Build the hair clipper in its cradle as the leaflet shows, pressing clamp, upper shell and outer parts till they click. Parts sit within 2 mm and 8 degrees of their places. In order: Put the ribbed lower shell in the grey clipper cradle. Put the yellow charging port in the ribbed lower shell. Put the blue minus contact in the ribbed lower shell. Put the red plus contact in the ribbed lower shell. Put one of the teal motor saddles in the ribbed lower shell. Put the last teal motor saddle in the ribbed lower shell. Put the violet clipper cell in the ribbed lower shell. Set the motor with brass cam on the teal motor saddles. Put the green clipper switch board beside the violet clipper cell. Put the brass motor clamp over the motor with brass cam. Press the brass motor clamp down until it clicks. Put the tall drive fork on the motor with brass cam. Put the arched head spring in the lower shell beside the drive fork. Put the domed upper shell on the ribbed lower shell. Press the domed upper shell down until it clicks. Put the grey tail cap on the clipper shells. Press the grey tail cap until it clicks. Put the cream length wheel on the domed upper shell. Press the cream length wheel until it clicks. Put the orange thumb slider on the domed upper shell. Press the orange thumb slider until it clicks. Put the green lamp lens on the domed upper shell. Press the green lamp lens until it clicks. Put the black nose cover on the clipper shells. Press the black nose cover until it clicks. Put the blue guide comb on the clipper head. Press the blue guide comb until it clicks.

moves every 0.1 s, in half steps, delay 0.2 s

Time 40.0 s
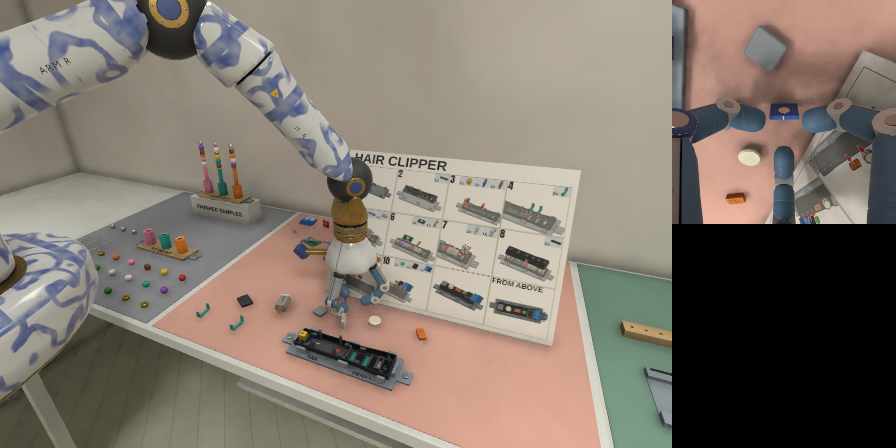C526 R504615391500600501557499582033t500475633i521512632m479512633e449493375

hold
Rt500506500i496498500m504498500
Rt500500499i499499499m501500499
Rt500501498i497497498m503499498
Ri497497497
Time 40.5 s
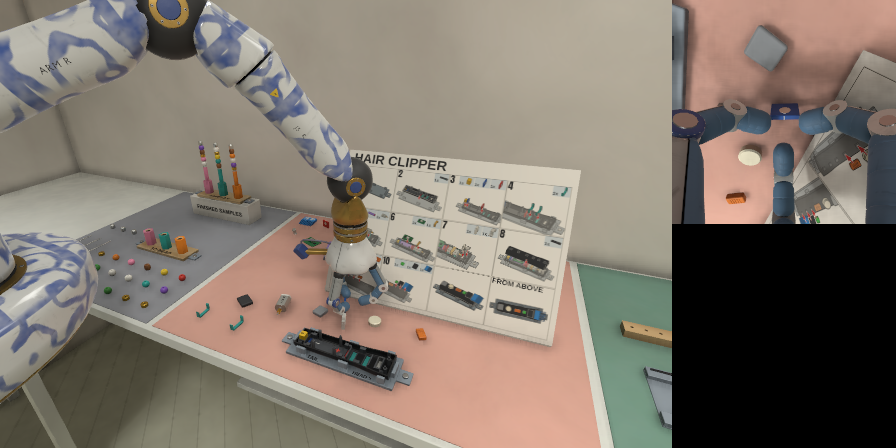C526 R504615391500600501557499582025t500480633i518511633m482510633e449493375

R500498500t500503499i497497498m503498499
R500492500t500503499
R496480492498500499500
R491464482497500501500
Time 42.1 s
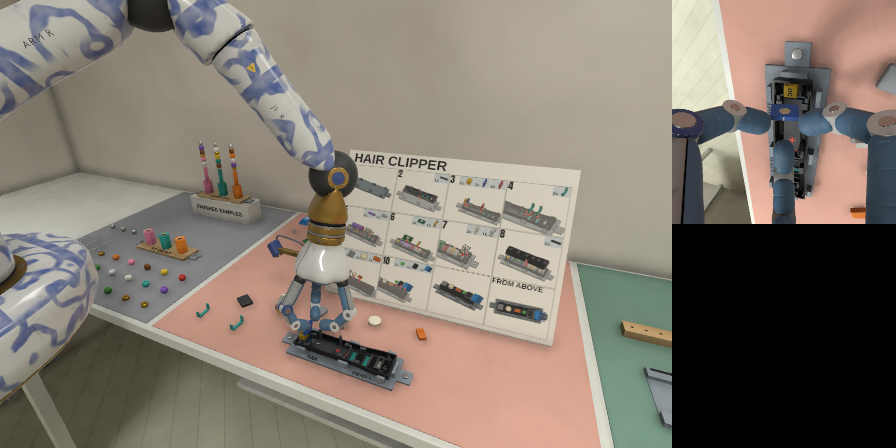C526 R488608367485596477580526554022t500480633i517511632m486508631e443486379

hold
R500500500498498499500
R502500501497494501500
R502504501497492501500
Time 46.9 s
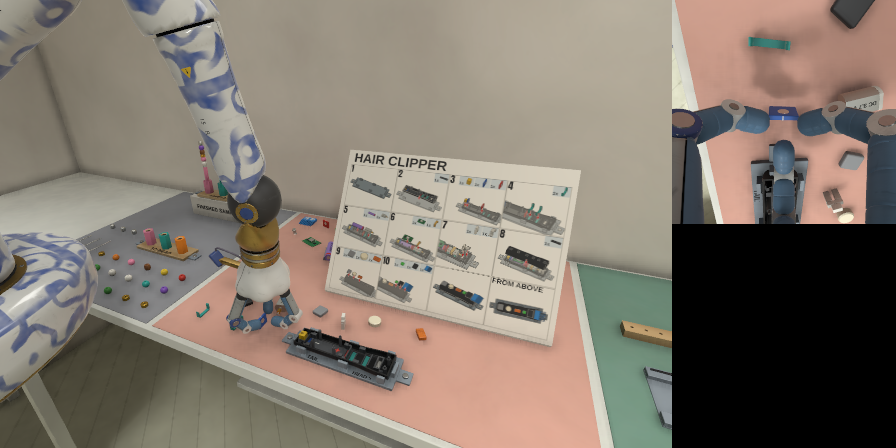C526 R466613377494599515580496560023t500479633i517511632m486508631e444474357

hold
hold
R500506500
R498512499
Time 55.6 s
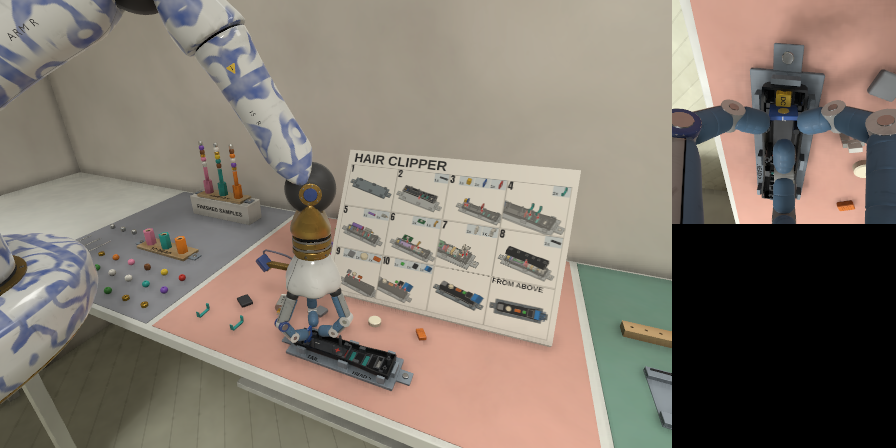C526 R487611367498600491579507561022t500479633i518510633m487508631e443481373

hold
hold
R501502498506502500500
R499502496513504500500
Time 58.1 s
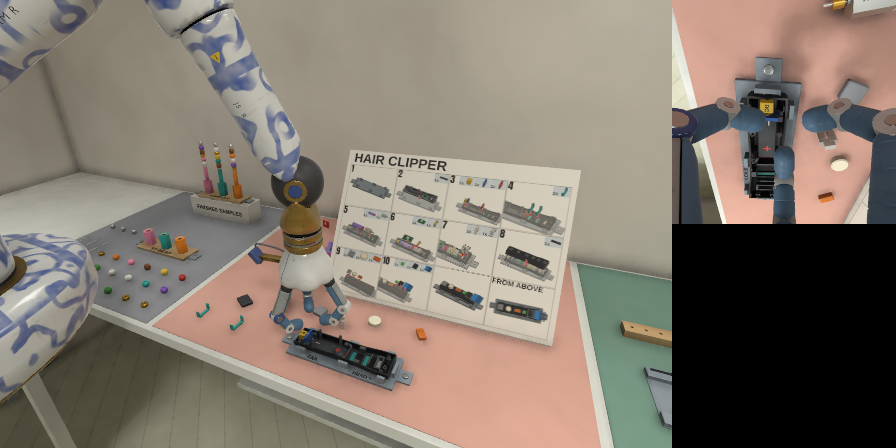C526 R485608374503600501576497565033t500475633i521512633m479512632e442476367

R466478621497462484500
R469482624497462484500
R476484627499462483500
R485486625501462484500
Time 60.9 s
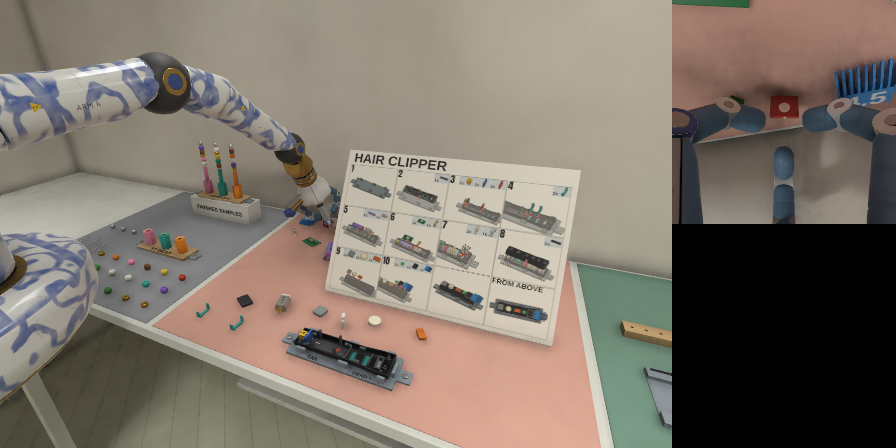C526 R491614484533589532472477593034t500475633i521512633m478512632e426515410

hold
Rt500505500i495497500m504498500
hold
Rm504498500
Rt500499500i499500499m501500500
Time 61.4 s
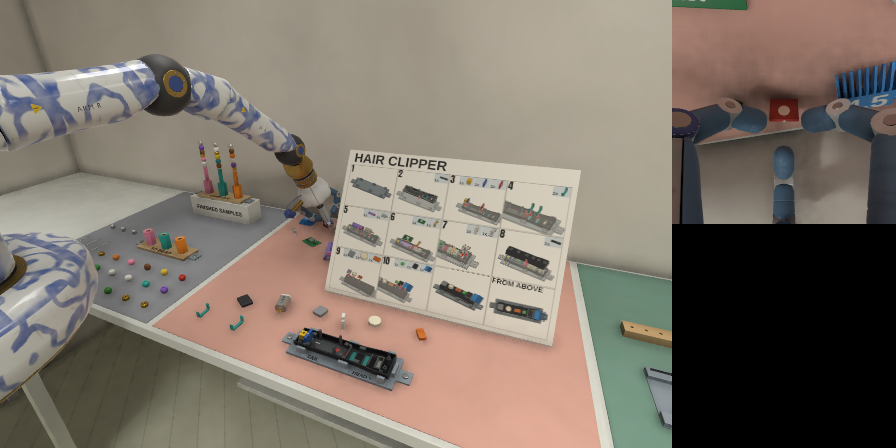C526 R491614484533589532472477593029t500478633i519511633m480512632e426516410

Rt500501498i497498497m502499498
Ri497497497
R500498500t500503498i497497498m503498498
R500492500t500503499m502499500
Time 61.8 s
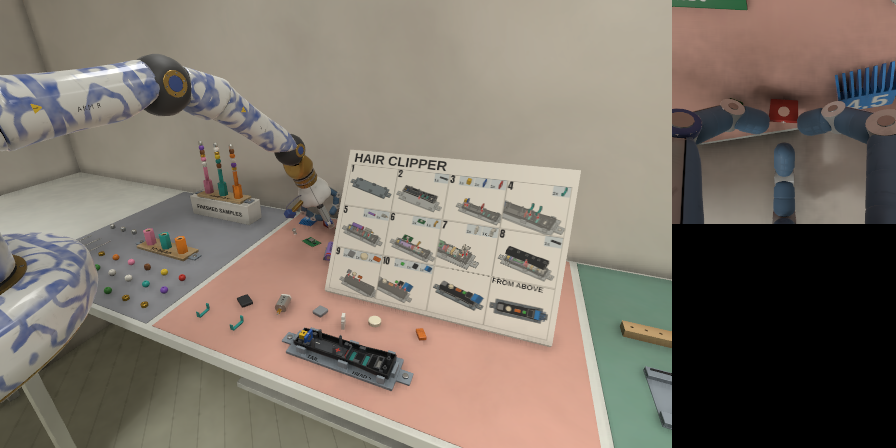C526 R491614484533589532472477593026t500478633i517511632m482510632e426516410

R498480493500502500500
R494464486498504499500
R488452467498510499500i498496499
R476450442499518497500
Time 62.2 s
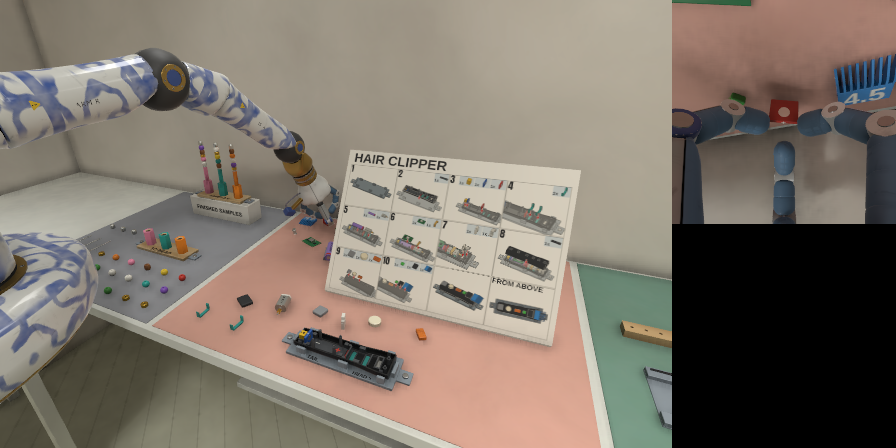C526 R491611483534589531473477594023t500479632i517511632m485509631e426514410

R468454416495528496500
R463464400493536496500
R463476394493540496500
R465486392491542495500
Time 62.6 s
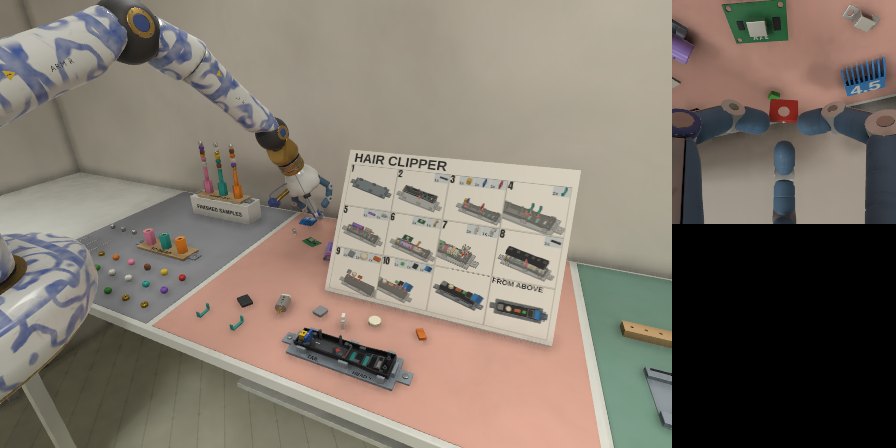C526 R487602472539588526484479596023t500479632i517511633m485509631e418496410

R468494402490540497500
R474502418492534498500
R481506435492528498500
R486506451494522498500
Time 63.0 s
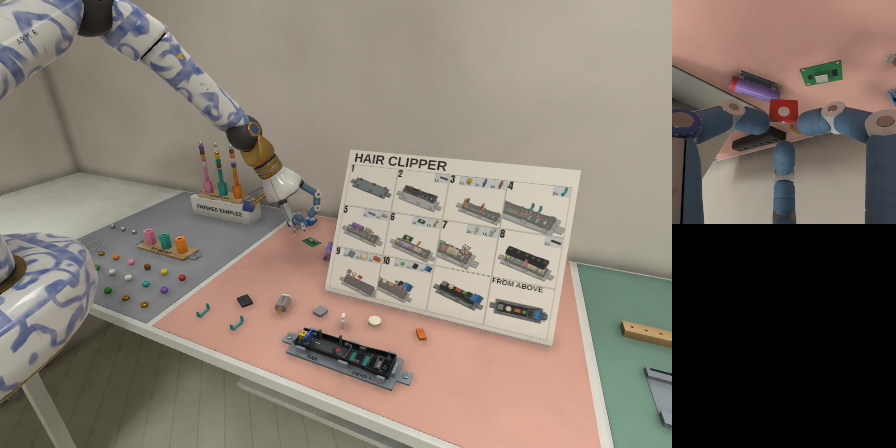C526 R479599447547588508514484598023t500479632i517511633m485509631e402486412

R489504469496514499500
hold
hold
hold
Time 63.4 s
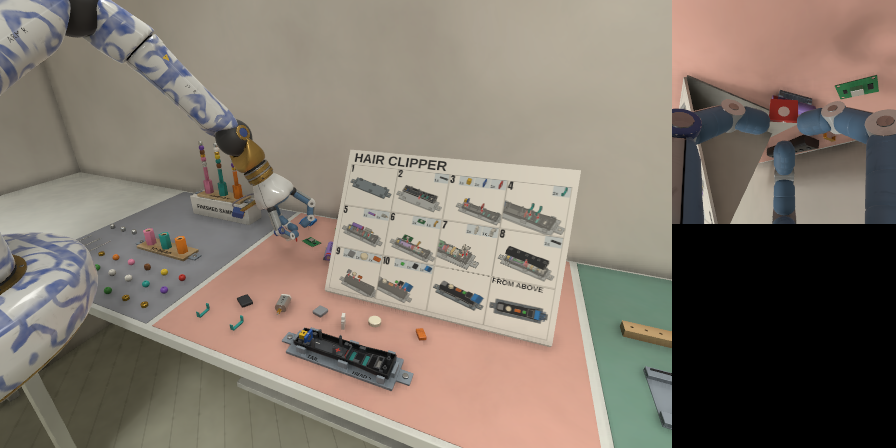C526 R476600438549587499527486595023t500479632i517511633m485509631e395485414

hold
B496499500
B486495500
B472489499
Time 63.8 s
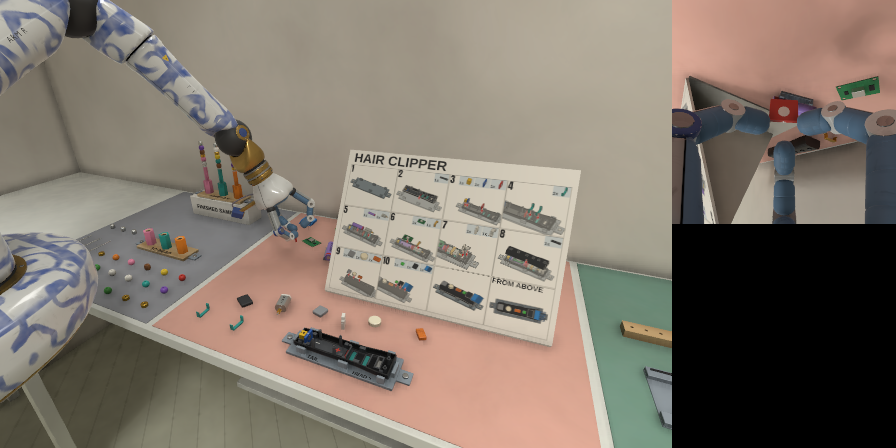C526 R476600438549587499527486595023t500479632i517511633m485509631e395486414

R499498496500500500500 B459485499
B451482499
B450482499
B453483499
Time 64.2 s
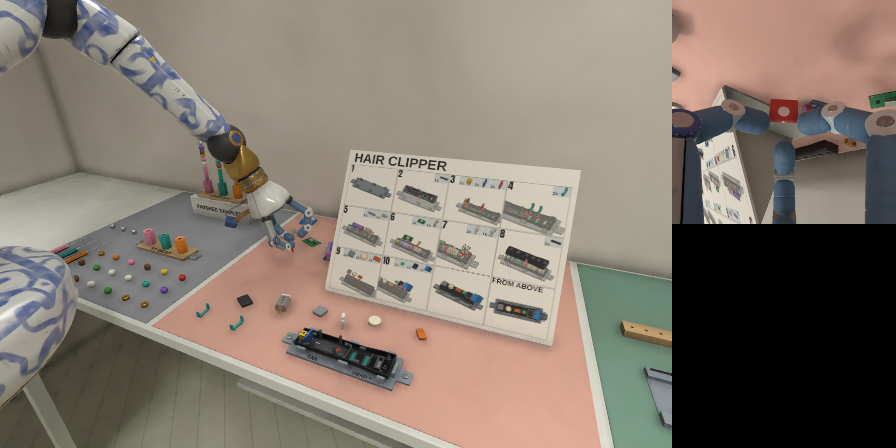C526 R475600427549587498527487595023t500479632i517511633m485509631e394486403

B461486499
B474491500
R501502503 B489496500
hold
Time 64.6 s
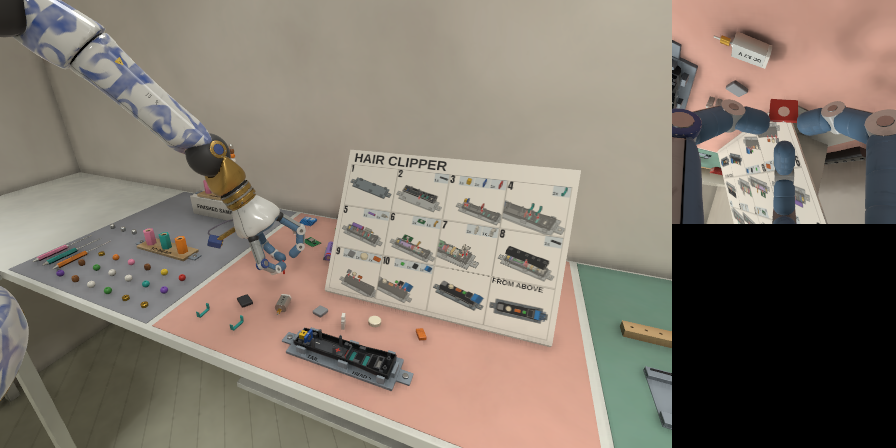C526 R473600404549587498527486595023t500479632i517511633m485509631e392486382

hold
hold
hold
hold
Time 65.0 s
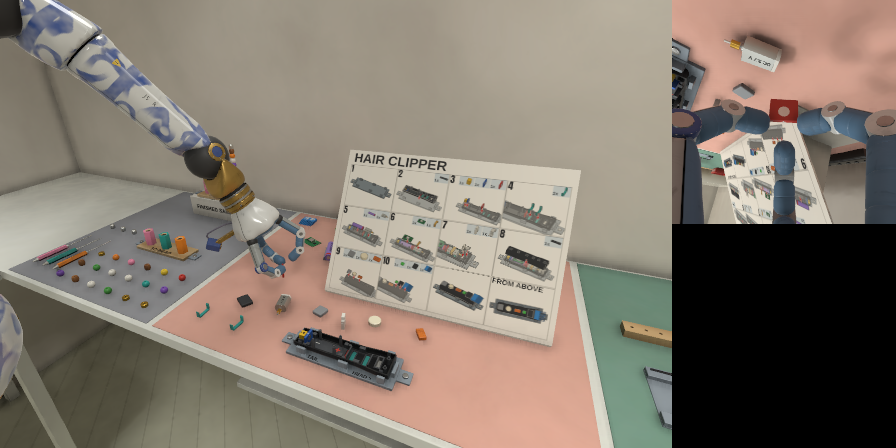C526 R473600403549587498527487595023t500479632i517511633m485509631e392486379

hold
R515496480498508499500
R530494457496518499500
R546494435494528498500
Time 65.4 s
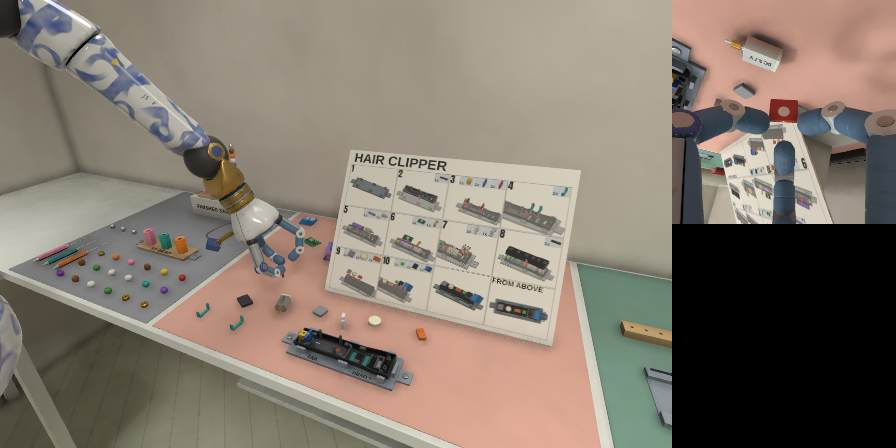C526 R473600403549587498527487595023t500479632i517511633m485509631e392486379

R558494422494534498500
R567498408492540499500
R573502404492542499500
R573508402492542499500
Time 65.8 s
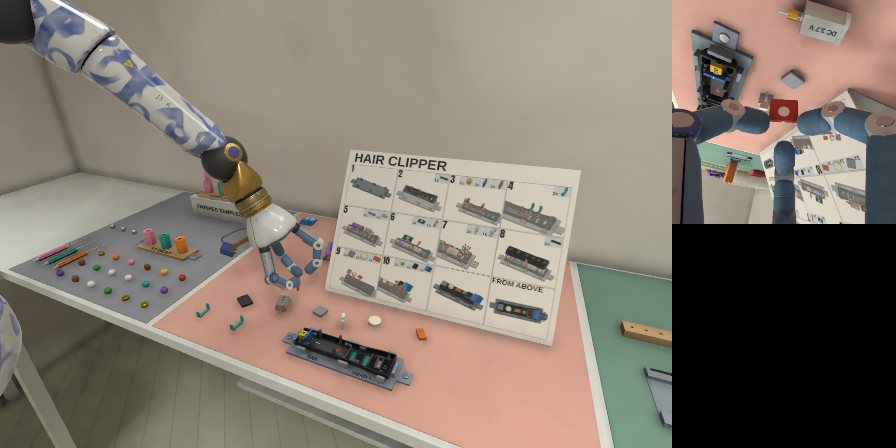C526 R482599389548587486545489589023t500479632i517511633m485509631e396488379

R567514408492540499500
R556522423492534499500
R544530441494526500500
R523534467497514501500
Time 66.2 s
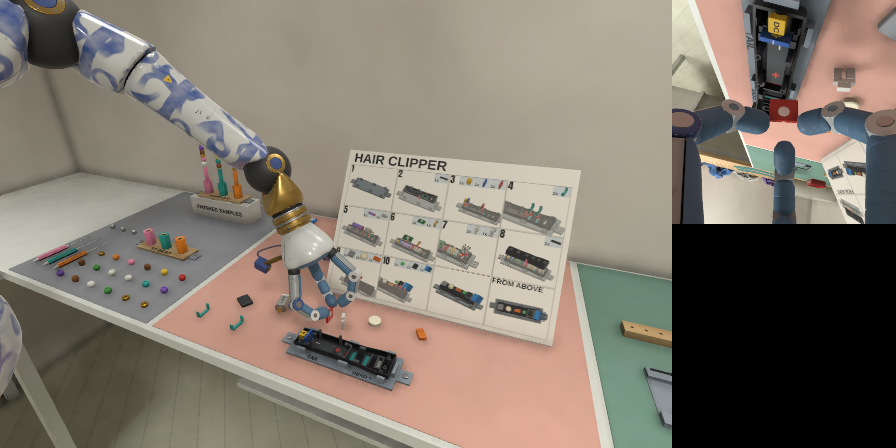C526 R498601366540585465572495569023t500479632i517511633m485509631e409495378

R508532488
R501520498
hold
hold
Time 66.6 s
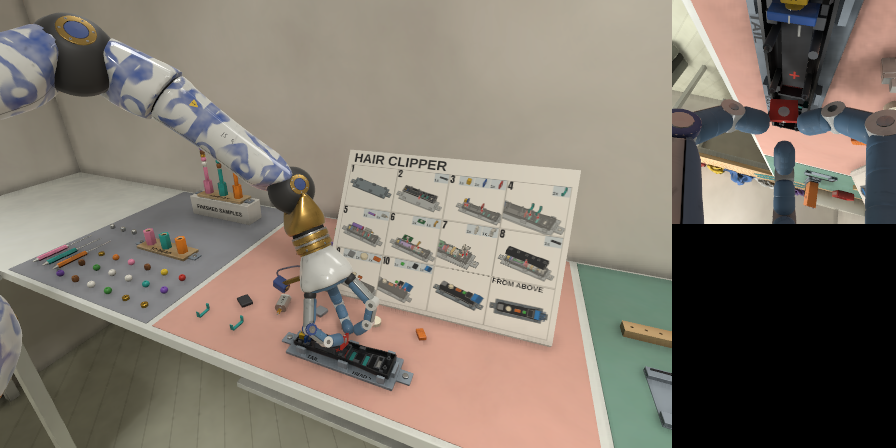C526 R503607360535584460578497562023t500479632i517511633m485509631e417504376

hold
hold
R502500501497494501500
R502502501495490503500
R503504499496492501500
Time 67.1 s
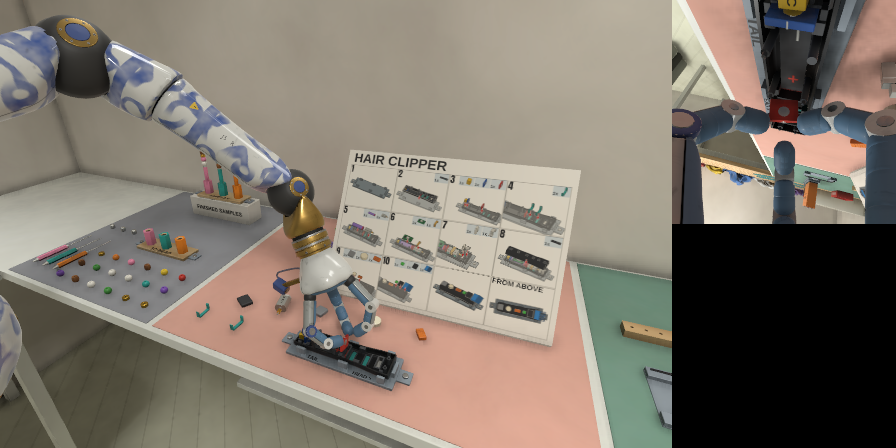C526 R503608360536584460578497563023t500479632i517511633m485509631e417504377

R501504498
R500504500
hold
R502502501
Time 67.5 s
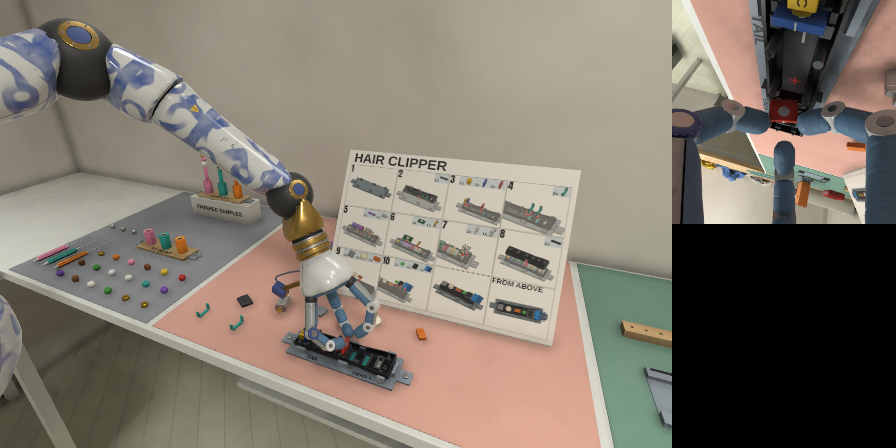C526 R503609360537584460575499567023t500479632i517511633m485509631e416505377

hold
R502500501
R504500501
R504500501
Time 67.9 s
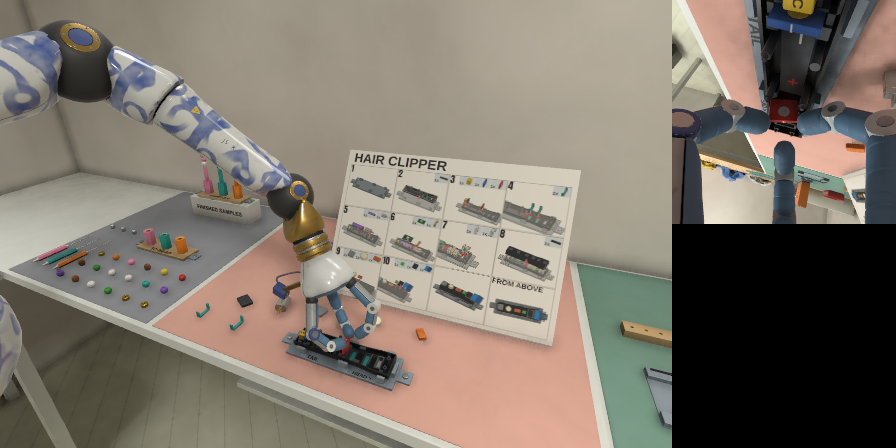C526 R503609360537584460575499567023t500479632i517511633m485509631e417506377

hold
R500500500507500498500
R501500498514498494500
R499500496515498492500
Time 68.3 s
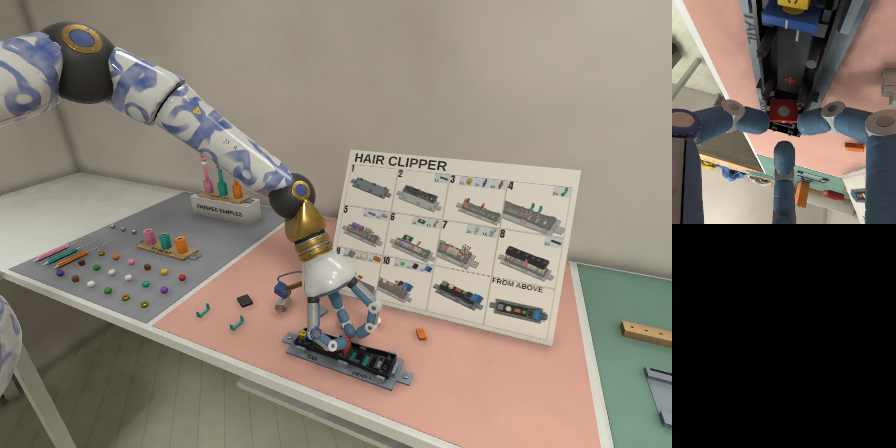C526 R504609360537584460575498567023t500479632i517511633m485509631e417506377

R499502497514500494500
R498502499509500497500
hold
R500502500503500499500
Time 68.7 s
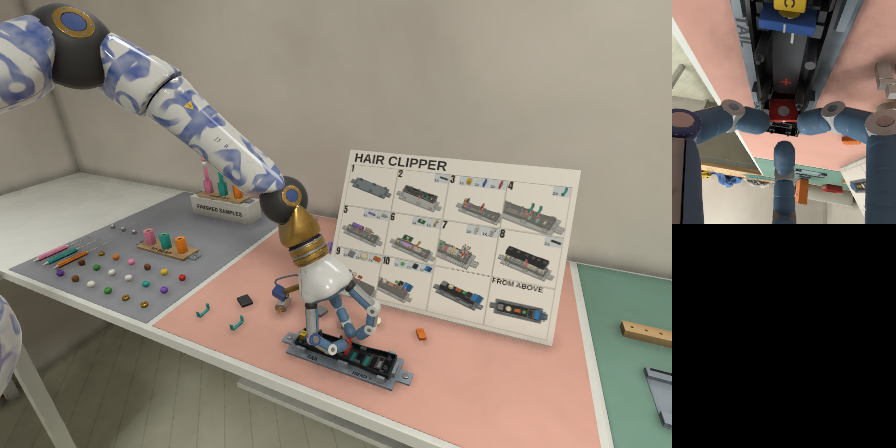C526 R504610360542586469574488566023t500479632i517511633m485509631e417501375

R500502500505500497500
hold
R498500499
hold
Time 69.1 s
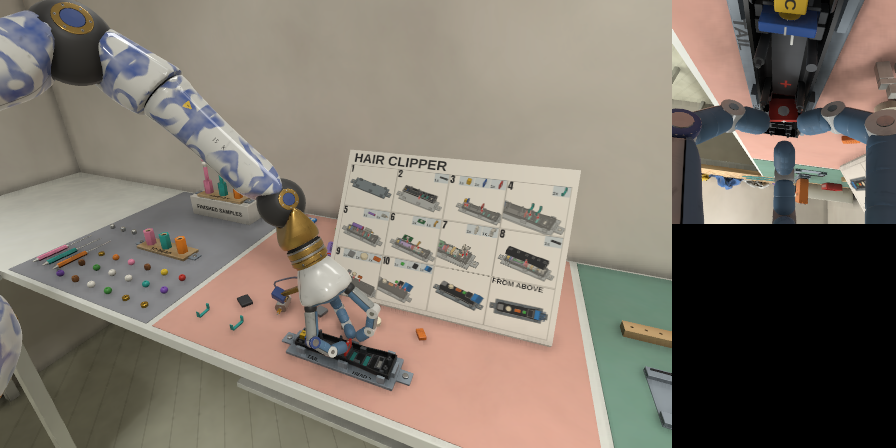C526 R504610360543586472574485566023t500479632i517511633m485509631e418500375

hold
R501500498509500499500
R499502496516502497500
R500504494515502499500
R501504496513500500500
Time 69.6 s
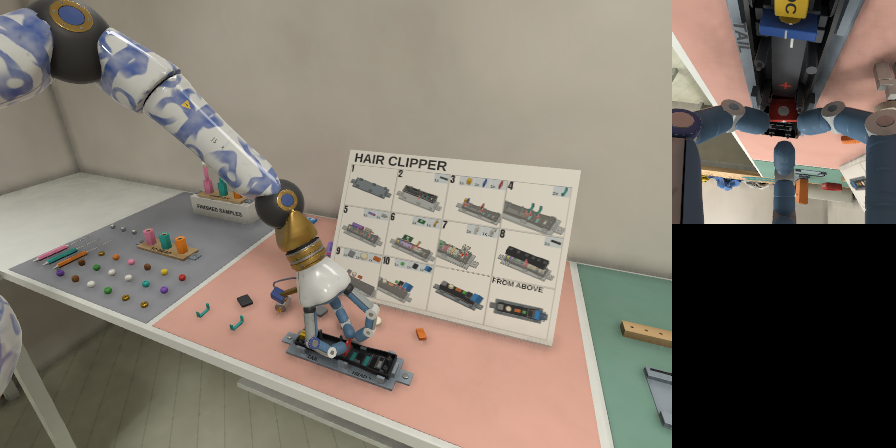C526 R504610360543586474573483566023t500479632i517510633m485509631e419499374

R501504498509500499500
R500504500
R498504499
hold
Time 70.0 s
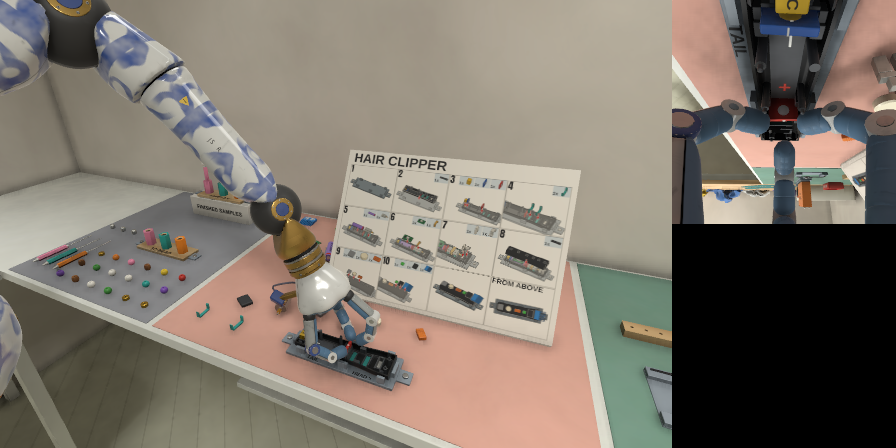C526 R504611359544588481574476563023t500479632i517511633m485509631e422495369

hold
hold
hold
hold
hold
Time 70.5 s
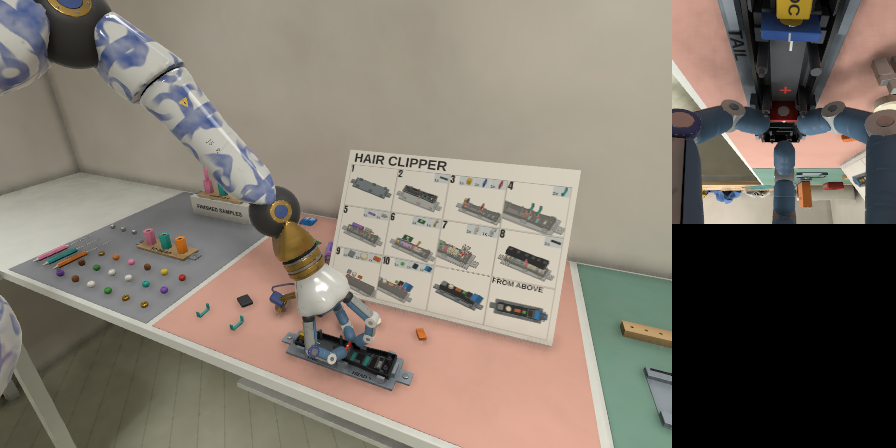C526 R504612359544588482574476563023t500479632i517511633m485509631e422495369

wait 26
Rt500502499i499497499
Rt500501500i500499500
Rt500499500i501500500m499500500
Rt500498500i502501500m498501500
Rt500497500
R500498500t500496500i504502500m496503500
Rt500494500i506503500m493504501
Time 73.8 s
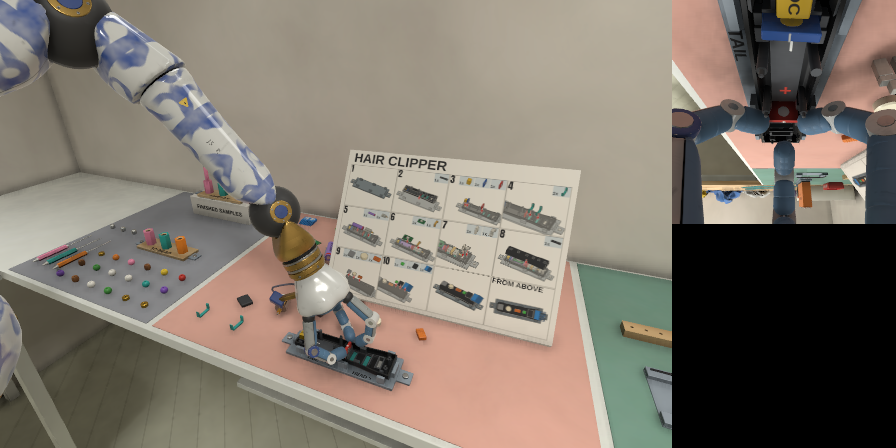C526 R504612359544588482574476563024t500478632i517511633m485509631e422495369

Rm493504501
Ri504502500
Rm497501501
R497494501
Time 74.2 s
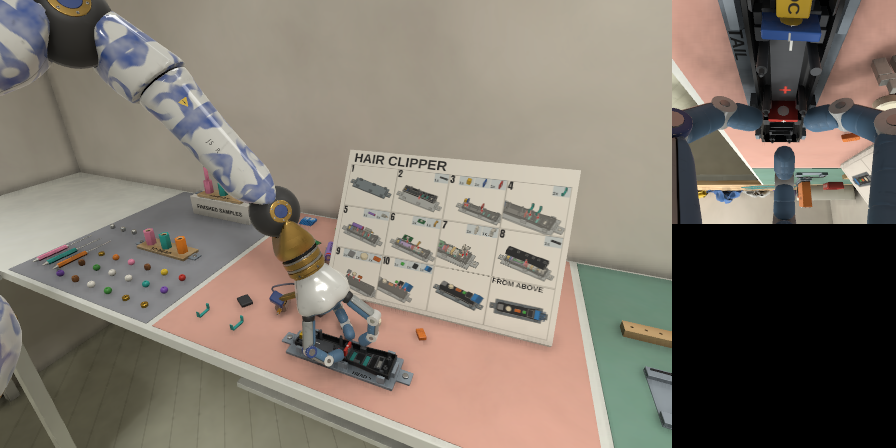C526 R504612359544588482574476563035t500473633i522513633m479512631e422495369

R488478505501500503500
R471464512504500508500
R444464524505500512500
R418472535507502517500
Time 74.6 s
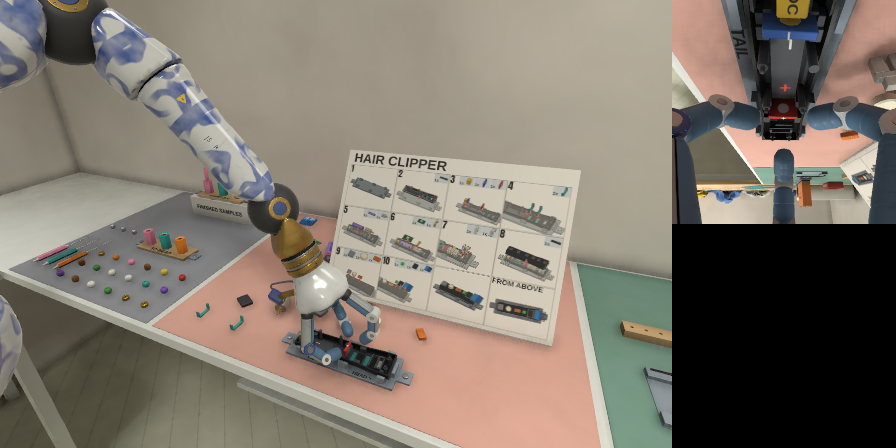C526 R503611360544588482574476563041t500471632i525515633m476514632e421493369

R400482544508502521500
R393488546509500524500
R388496548509500526500
R390500549509502526500e470472495
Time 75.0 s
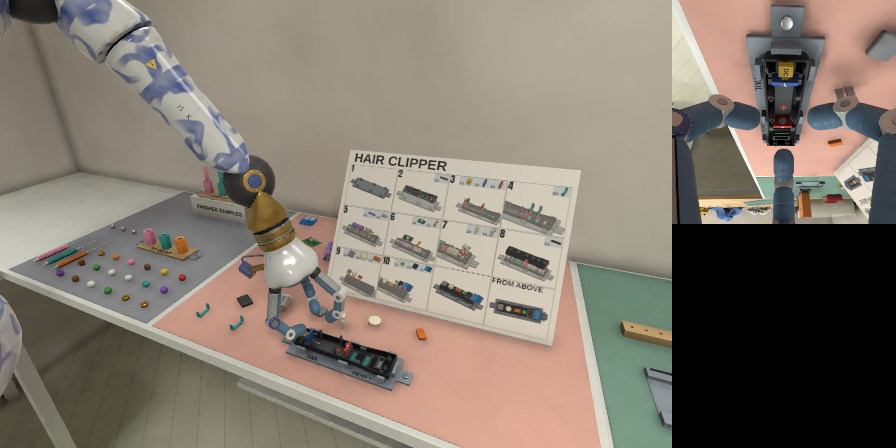C526 R486604367534593487577481561041t500471632i525515633m476514633e415482367

R387502550509502526500
R391502547509502524500
R393502546510500522500
R403504542508500519500
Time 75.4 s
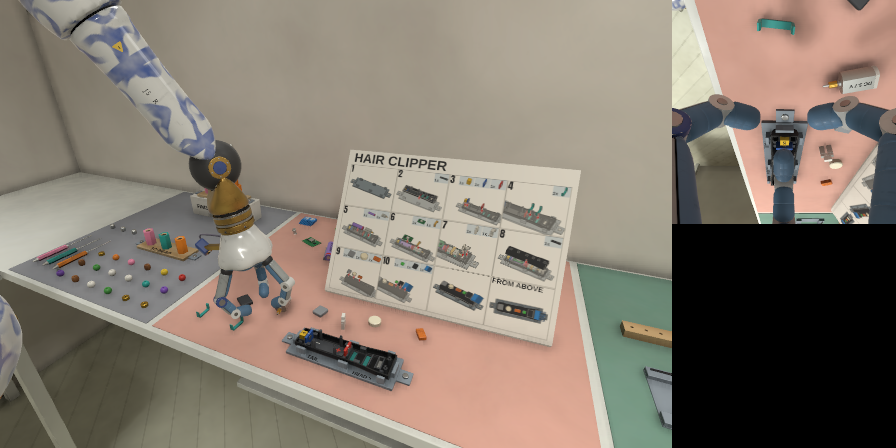C526 R463603377517598493579491560041t500471632i525515633m476514633e408475366

R414508538505502516500
R434512529505502512500
R459520518504500508500
R481522508
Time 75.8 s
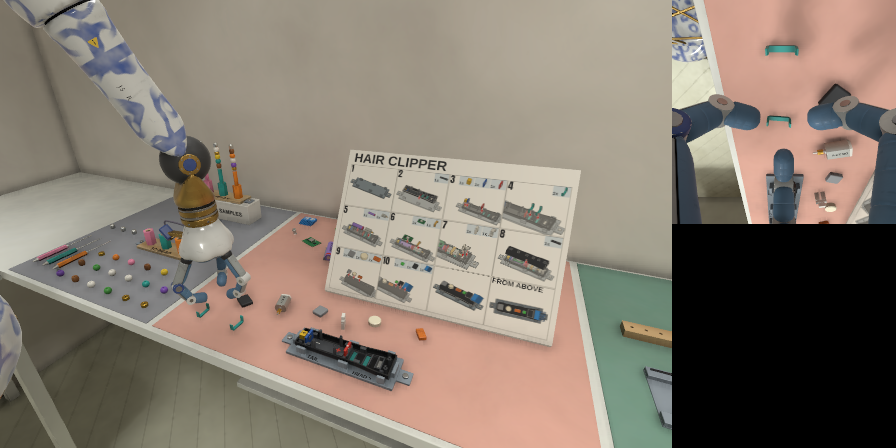C526 R444604386505600498580497559041t500471632i525515633m476514633e404472365

R492514504501500503500
hold
hold
R501512498
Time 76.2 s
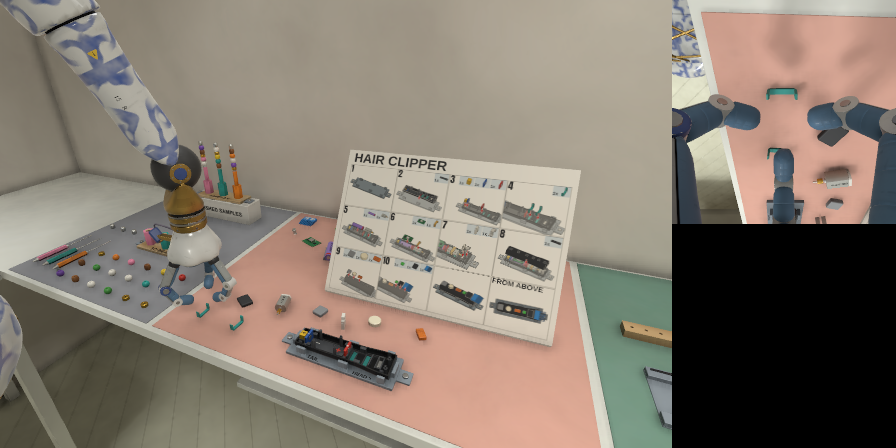C526 R435608389501600500581500559041t500471632i525515633m476514633e404474366

R499528496
R499532497
R501528498
R500520500
